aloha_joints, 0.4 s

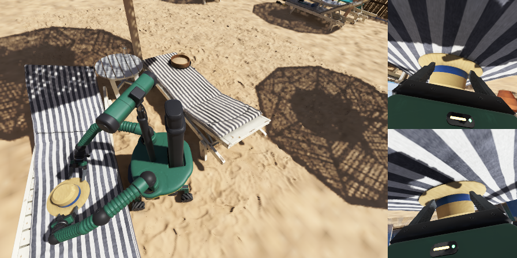R joints 19 72 33 70 29 35 -104, 663 -17 366, 25 70 -67, -94 34 0, 99. L joints 41 84 46 50 2 60 -101, 664 240 368, 25 -70 -67, 94 34 0, 99. Torso joints 157. Base. Camera -82 634 1742, -18 -59 -79, -98 18 8
[0.707, 1.458, 0.801, 0.866, 0.031, 1.048, -1.757, 0.90, 0.326, 1.258, 0.568, 1.222, 0.514, 0.617, -1.813, 0.90, 0.157, 0.000, 0.000, 0.000]

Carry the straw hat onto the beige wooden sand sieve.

[0.690, 1.464, 0.801, 0.869, 0.031, 1.026, -1.750, 0.90, 0.300, 1.277, 0.565, 1.192, 0.514, 0.610, -1.802, 0.90, 0.157, 0.000, 0.000, 0.000]
